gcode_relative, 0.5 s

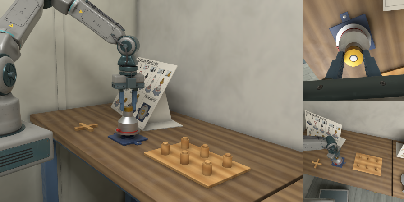R 495 -113 925, 0 0 -100, 88 -47 0, 35. Base. Camera -319 -883 1201, 76 61 -22, 63 -77 3

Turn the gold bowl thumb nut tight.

G91 G1 X-0.3 Y0.5 Z0.1 A-0.2 B-0.1 C0.0 S57.6
